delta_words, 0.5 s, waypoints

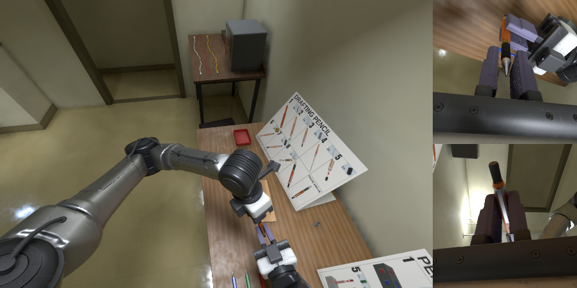R 137 575 135, -22 25 94, -92 26 -28, 12. L 105 490 160, 31 93 -18, 48 -32 -82, 18. Base. Camera 751, 0 78 63, 100 0 0

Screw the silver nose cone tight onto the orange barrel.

R right 0 close 12 L down 1 tipnear 12 ccw 37 tipleft 7 close 17 B500500500
